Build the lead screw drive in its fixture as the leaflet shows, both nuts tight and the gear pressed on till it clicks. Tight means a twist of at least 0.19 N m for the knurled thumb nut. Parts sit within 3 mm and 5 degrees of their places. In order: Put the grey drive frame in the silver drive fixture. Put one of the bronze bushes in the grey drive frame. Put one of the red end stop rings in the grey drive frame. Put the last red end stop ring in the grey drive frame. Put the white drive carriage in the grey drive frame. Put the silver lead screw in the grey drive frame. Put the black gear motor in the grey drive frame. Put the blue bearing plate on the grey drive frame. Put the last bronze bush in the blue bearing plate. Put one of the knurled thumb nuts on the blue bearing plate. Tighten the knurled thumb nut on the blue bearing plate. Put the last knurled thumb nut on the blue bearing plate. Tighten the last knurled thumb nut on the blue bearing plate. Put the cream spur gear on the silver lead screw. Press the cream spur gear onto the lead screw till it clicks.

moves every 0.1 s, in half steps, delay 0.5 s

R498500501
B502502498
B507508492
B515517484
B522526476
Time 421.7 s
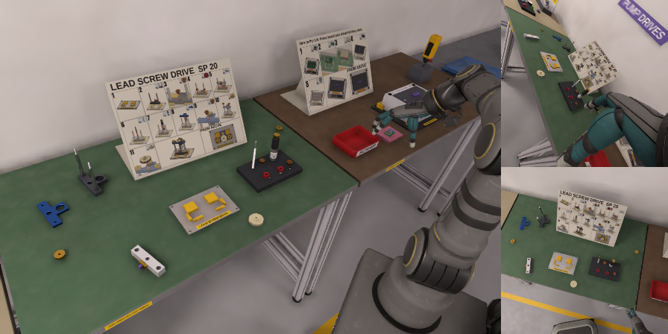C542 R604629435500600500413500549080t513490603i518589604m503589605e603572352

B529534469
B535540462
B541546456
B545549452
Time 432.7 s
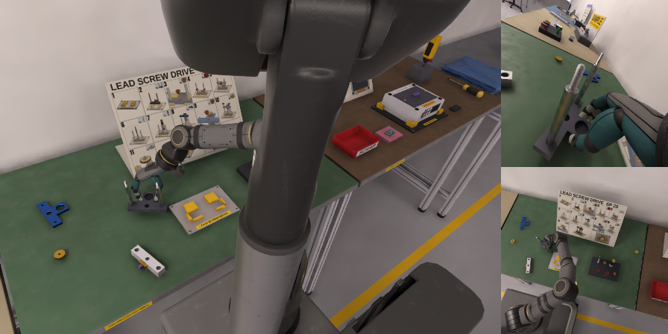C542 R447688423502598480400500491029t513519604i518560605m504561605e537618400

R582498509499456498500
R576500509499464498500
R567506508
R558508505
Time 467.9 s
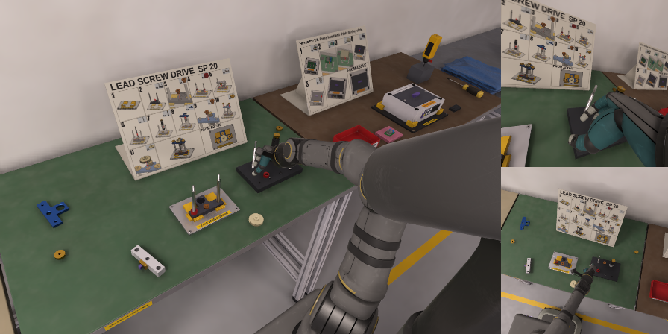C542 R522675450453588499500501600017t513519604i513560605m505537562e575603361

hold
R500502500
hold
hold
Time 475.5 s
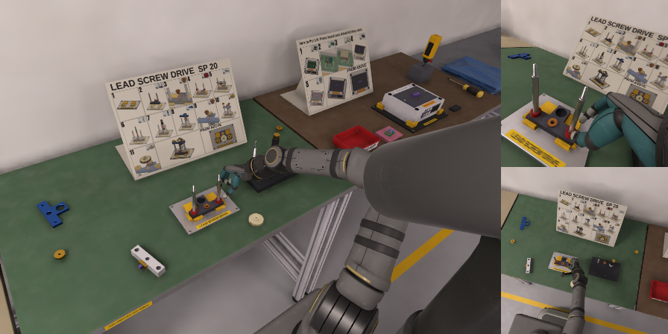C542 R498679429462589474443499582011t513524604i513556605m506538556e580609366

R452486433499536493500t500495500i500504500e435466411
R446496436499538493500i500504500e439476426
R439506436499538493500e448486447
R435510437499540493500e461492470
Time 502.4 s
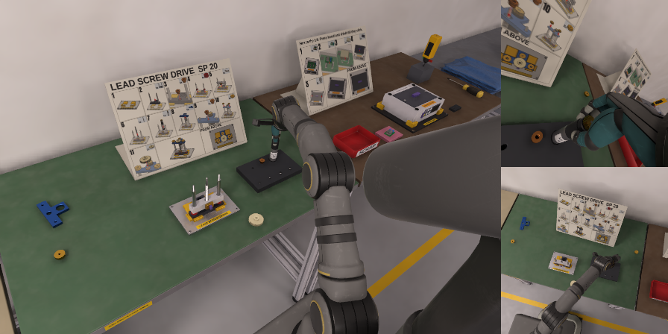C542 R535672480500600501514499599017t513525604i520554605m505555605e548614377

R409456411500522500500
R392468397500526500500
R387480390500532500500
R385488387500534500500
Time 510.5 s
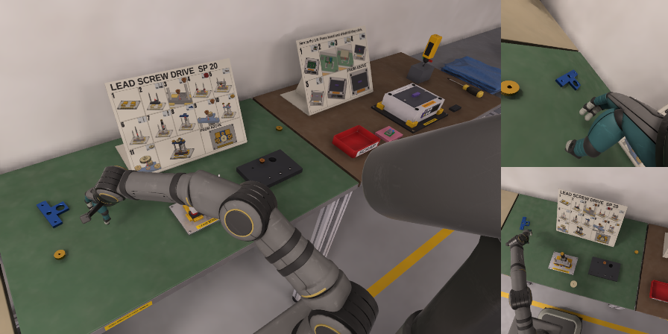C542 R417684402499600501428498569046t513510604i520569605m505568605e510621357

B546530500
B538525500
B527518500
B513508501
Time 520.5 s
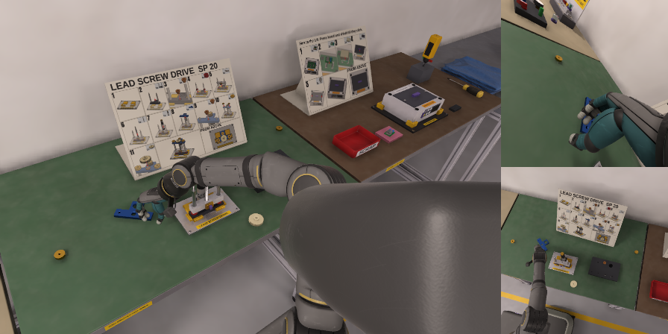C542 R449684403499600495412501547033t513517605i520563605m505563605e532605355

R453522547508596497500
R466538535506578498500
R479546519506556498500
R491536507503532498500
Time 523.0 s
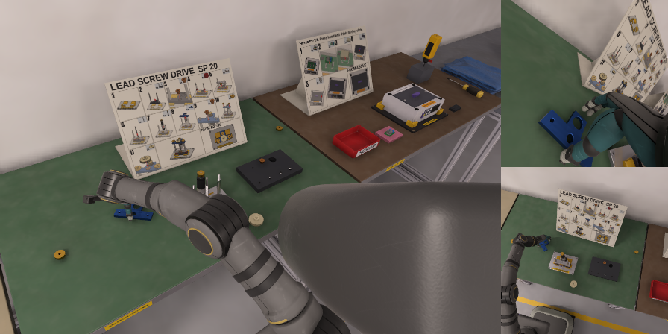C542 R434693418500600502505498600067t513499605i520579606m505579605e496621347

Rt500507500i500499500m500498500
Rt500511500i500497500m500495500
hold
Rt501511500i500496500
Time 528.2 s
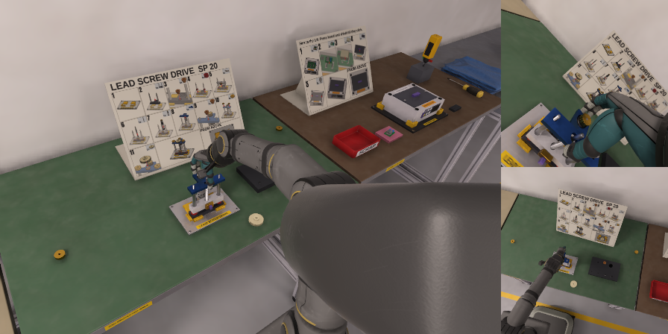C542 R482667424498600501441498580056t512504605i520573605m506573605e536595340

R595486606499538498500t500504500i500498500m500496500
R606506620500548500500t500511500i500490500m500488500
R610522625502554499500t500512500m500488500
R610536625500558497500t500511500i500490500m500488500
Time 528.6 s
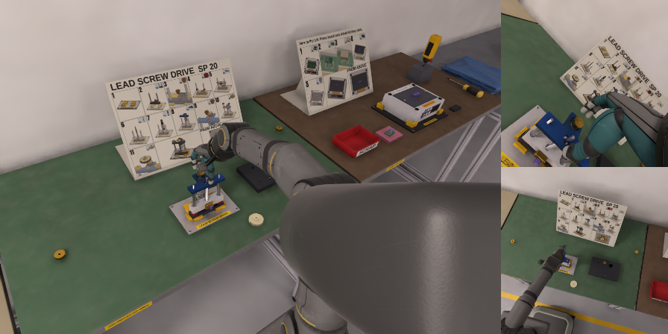C542 R483660426498600501442498582060t513502605i520575606m506575605e537595339

R608548623500560497500t500511500i500490500m500495500
R606562620500558497500t500503500i500495500m500495500
R600576612502556499500t500503500i500495500
R583590595502548499500i500497499
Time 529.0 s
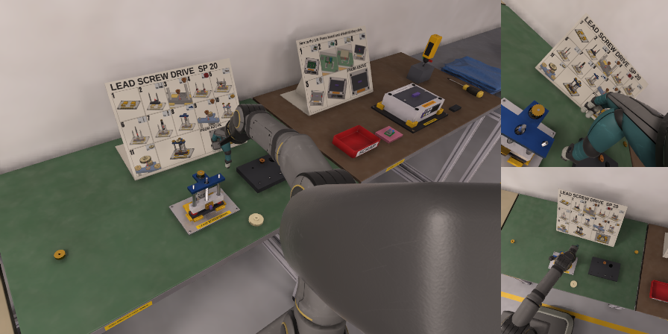C542 R498658442498600500460499592052t513506605i520572606m506570605e537599348

R564598574502538499500t501510498i499493498m500495498
R540590547502526499500t500501500i500499500m500499500
R523574525502516499500t500501500
R509548511m500502501
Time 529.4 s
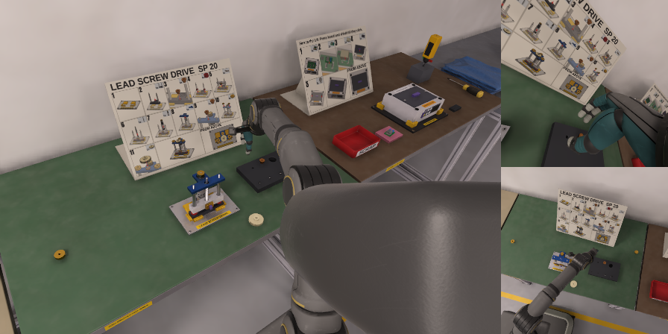C542 R515665462499600499492501600034t513515605i520563606m506562605e535610362

Rt500499500i500501500
hold
hold
hold
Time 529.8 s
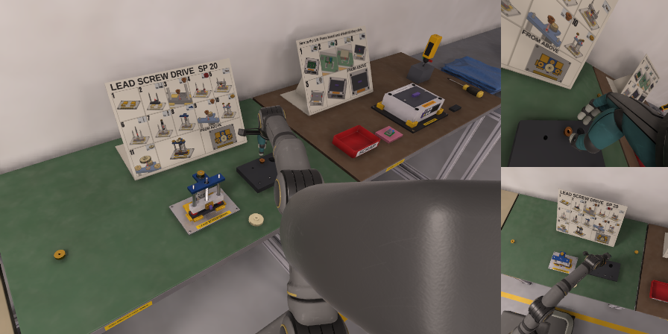C542 R525680473499600499512501599026t513520604i520558605m506559605e533622370

hold
R500504500
R498512501
R498522501e504508505
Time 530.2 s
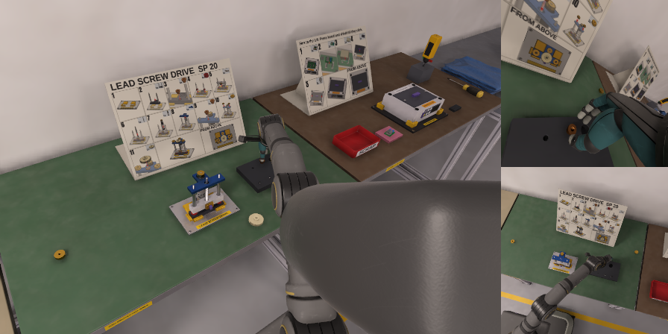C542 R526684474500600500514500599029t513518604i520560605m506560605e533623371

R498528501t500503500i500497500m500497500e504508505
R500524500t500505500i500495500m500495500e502506503
R502516499t500507500i500493500m500492500e500504503
R502510499m500495500e500502500
Ri500495500m500494500e500502500
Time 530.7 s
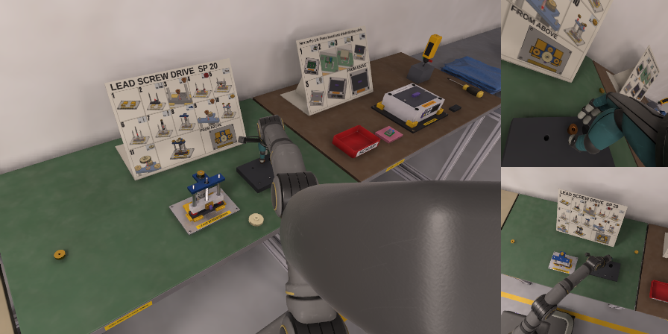C542 R526686474500600500514500599029t513518604i520560605m506560605e533624371

R500502500t500503500i500496500
Rt500504500
Rt500502499m500499499
Rt500506498i499497499m500497498
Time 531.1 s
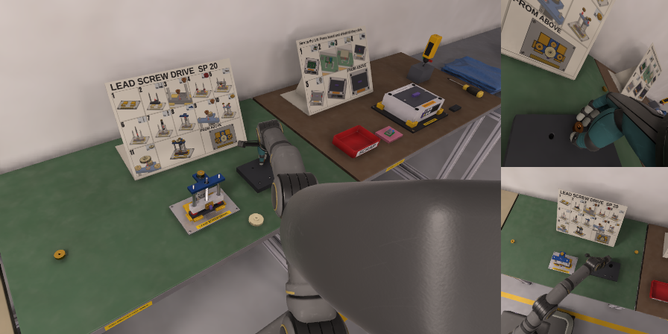C542 R526689474500600500514500599016t513524604i520553605m506553605e533625372

Rt501510497i499495498m499495498
hold
R499482498502502499500t501510497i499495498m500495498
R496450495m500495498
R485412481500506500500
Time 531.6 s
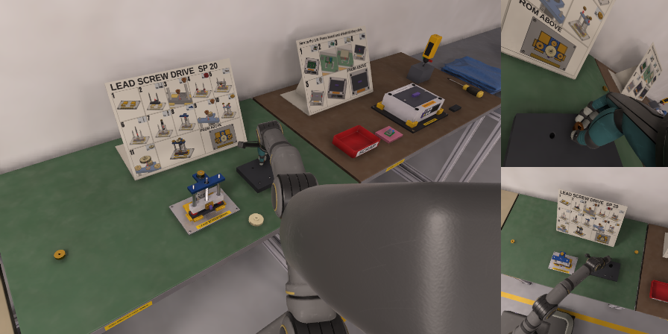C542 R526690474500600500514500599013t513525605i520551606m506551605e533625372

R470386460500508500500
R450380435499512498500
R433388413499514498500
R422402399499516498500
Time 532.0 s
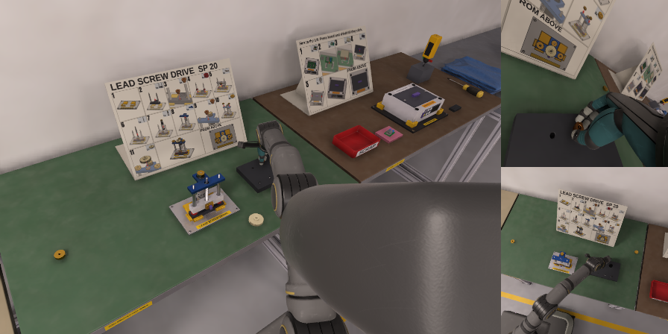C542 R526689474500600500515500599011t513527604i520550605m505550605e533624371

R413418388498518501500
R411432382498518501500
R407444377498518501500
R405456374497518500500
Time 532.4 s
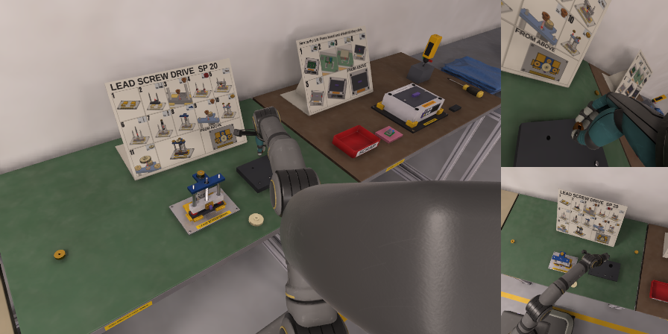C542 R521672468500600501519499598011t513527604i520550605m505550605e529613363

R403466372499516498500
R407480377499514498500
R416498388499512498500
R433516413
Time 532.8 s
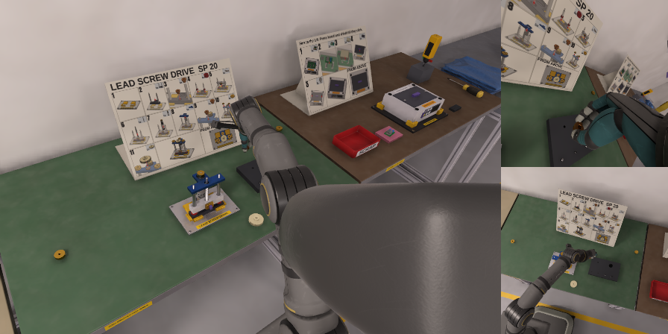C542 R507659450500600501528499596011t513527604i520550605m505550605e524601347

R454530442498506501500
R476532470
R490522487
R498512497t500510497
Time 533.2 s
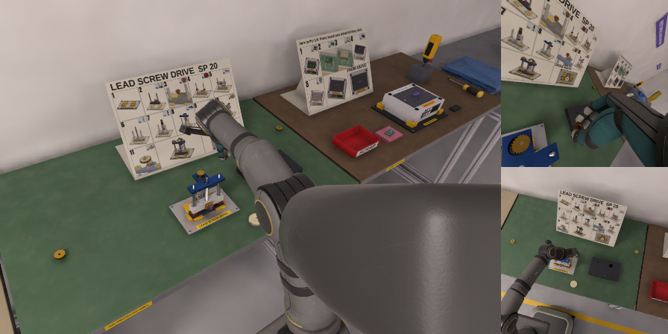C542 R492653430500600501537499593011t513527604i520550605m505550605e523596336

hold
hold
hold
R501502502499500498500
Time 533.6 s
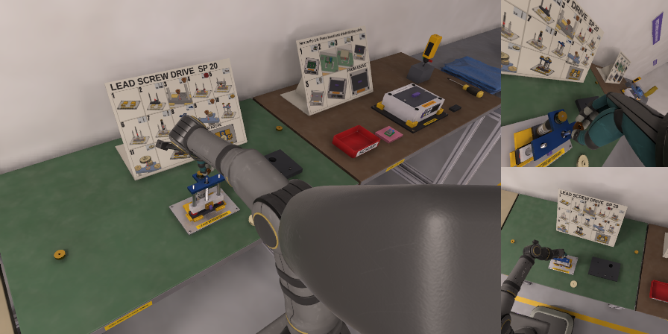C542 R485658421500600500540500592011t513527604i520550605m505550605e522596333

R502504503500500497500
R502508503
R502512503500500497500
R501518502
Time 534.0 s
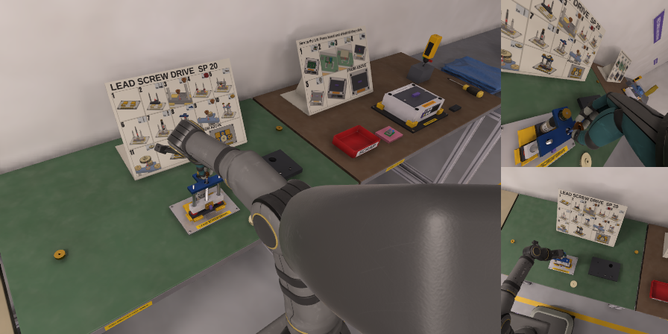C542 R484659420500600500540500592011t513527604i520550605m505550605e522596333

R500522503
R500522503e500502510
R500522503
R501520502
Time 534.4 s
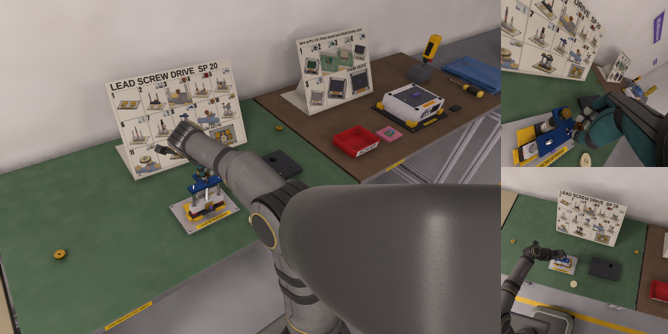C542 R485660421501600500540499592011t513527604i520550605m505550605e521596333

R500518500t500507498i500496499m500496499
R500512500t500502500i500499500m500499500
Rt500499500i500501500m500501500
Rt500499500i500502500
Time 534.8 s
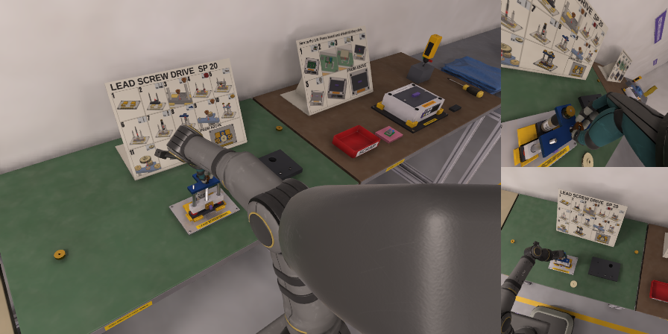C542 R485663421501600500540499592011t513527604i520550605m505550605e521596335

Rt500498500i500502500m500502500
Rt500497500i500503500m500503500
Rt500494500i500506500m500507500
Rt500493500i500507500m500508500
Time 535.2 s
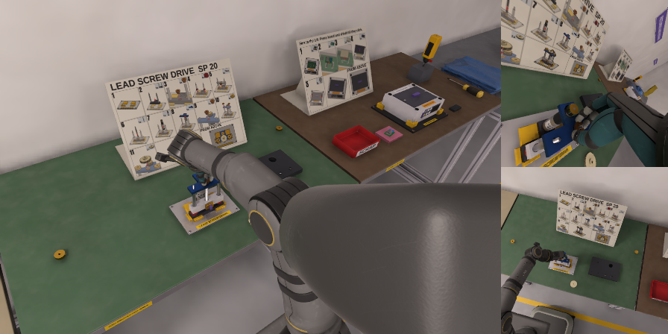C542 R485665421501600500540499592012t513526604i520551605m505550606e521596335

Rt500492501i500507500m500507500
Rt500493501i500506500m500505500
Rt501494501
Rt500497501i500501501m500499500
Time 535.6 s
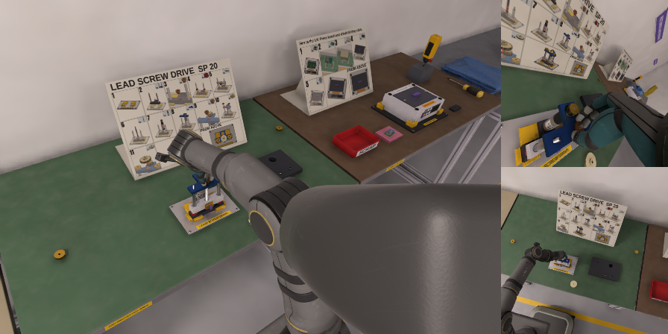C542 R484665421501600500540499592016t512525604i520553605m505554605e521597335

Rt500503500
Rt501508499i500497500m500496499
Rt501511498i499495499m500495499
Rt501511498i499494499
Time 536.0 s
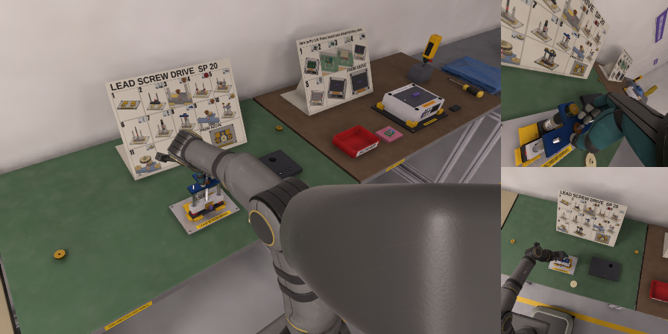C542 R485665421501600500540499592028t513520604i520560605m505561605e521597335

Rt500505499
Rt500501500i500498500
R501500502t500499500i501500500
R501480502t499498501m500501501
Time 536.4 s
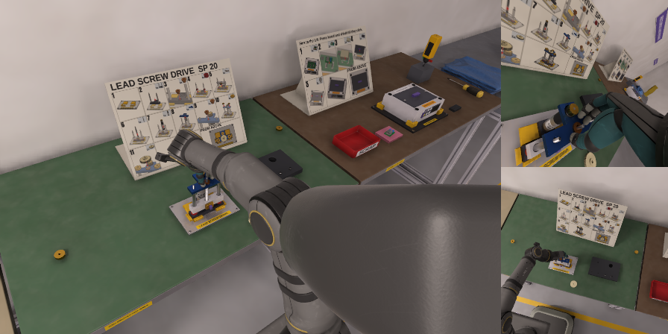C542 R484665421501600500540499592020t513525603i520559605m505557604e521597335

R497456500500498500500t499497501
R477444490500490500500t499492501i500503500m500503501
R450446476500480500500
R414462456500464500500i500502501
R384478441500448500500
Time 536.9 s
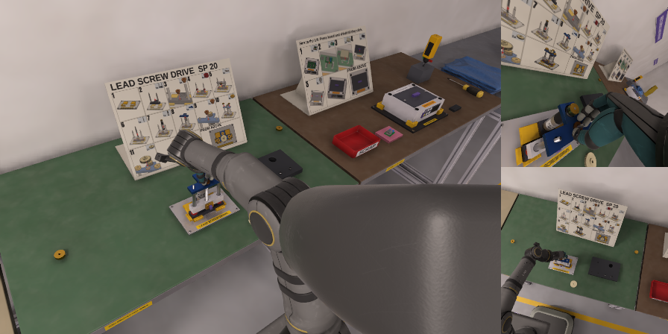C542 R484665421501600500540499592014t514528603i520555605m505555604e521596335

R364492432498432501500
R356504428498420501500t500498500i500502500m500503500
R355512427498414501500t500495500i500505499m500505500
R357518427498408501500i500504500
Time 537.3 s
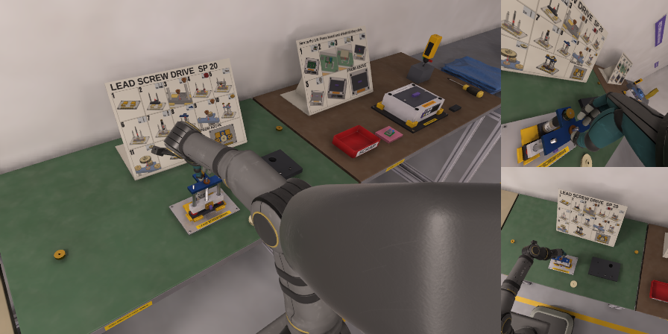C542 R480657419501600500534499594023t512522604i520558605m505558605e522596333

R359524428498406501500i500503500m500503500
R361528429500404503500
R363534430500404503500
R363540430500404503500
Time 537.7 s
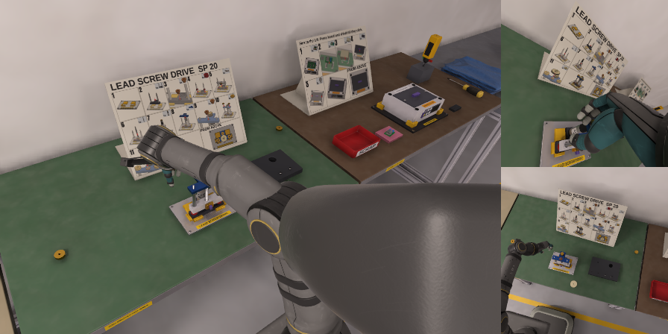C542 R459656408501600500498500600027t512520604i520559606m505559605e520596331

R362548433500408503500
R364556435498410501500
R371570437497418502500
R381582441497426502500
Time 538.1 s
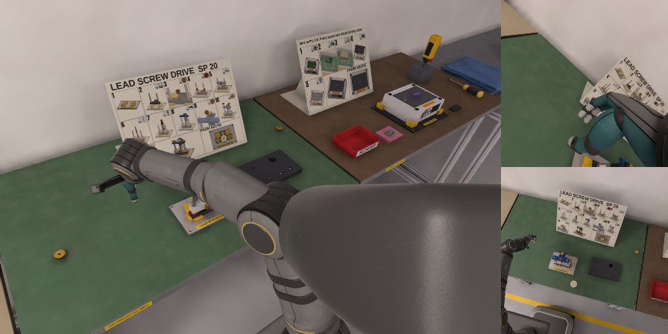C542 R436660396501600500448500586035t512516604i520563605m505563605e515598334

R407594454498440504500
R434598468500454503500
R463586483500472503500
R484568492
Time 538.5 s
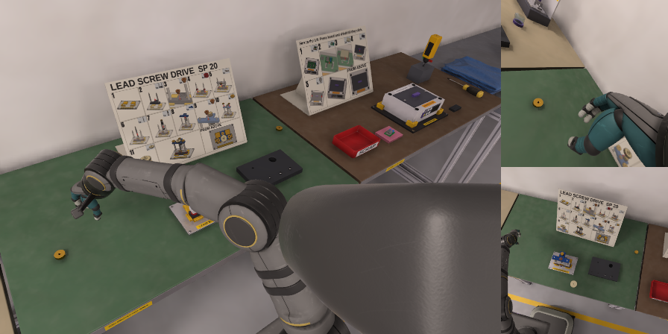C542 R414667385502600501413501549035t512516604i520563605m505563605e506608343

R496540498
R501520502
hold
hold
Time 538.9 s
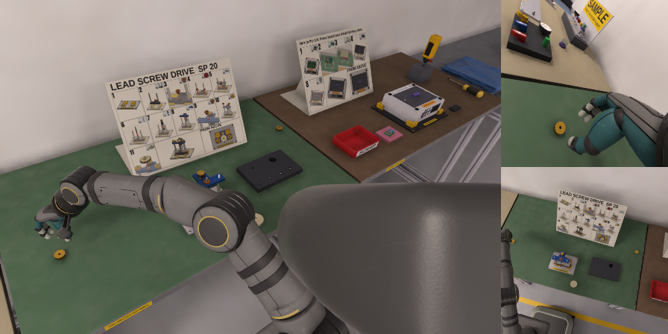C542 R399682378501600500402501519035t512516604i520563605m505563605e497622350

hold
hold
hold
R503498500
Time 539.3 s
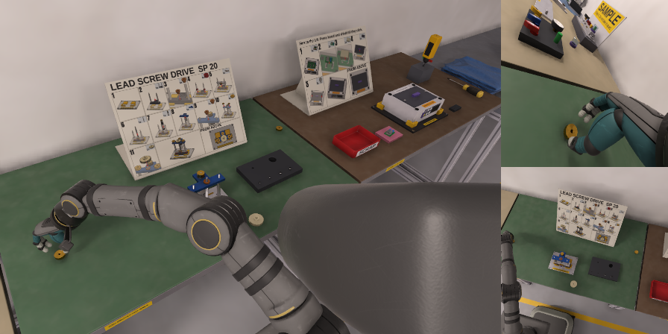C542 R398689377500600500401500515035t512516604i520563605m505563605e496624351

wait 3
R503504500
R503512500500498500500
R504524502
R503532500t501502500i500497500m500497500
R503526500t501505500i500495500m500495500
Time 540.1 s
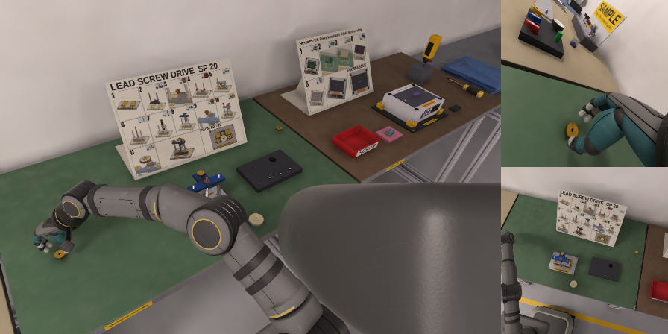C542 R398689377500600500401500515035t512516604i520563605m505563605e496624351

R501516502t500507500i500492500m500493500
R501508502t500510500i500495500
Rt500503500i500495500m500495500
Rt500503500i500495500m500495500
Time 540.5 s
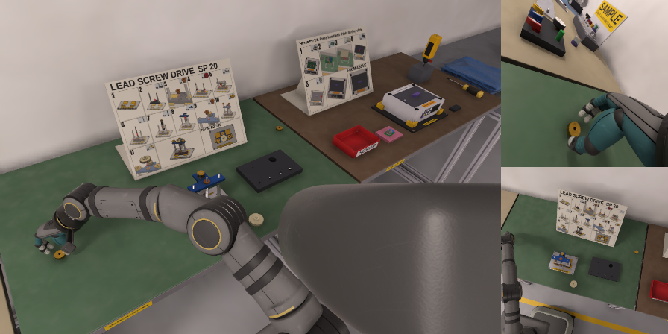C542 R398692377500600500401500514034t512516604i520563605m505563605e496625351

Ri500497499m500498499
Rt501508498i499496499m500497499
Rt501513496i499495498m500496498
hold
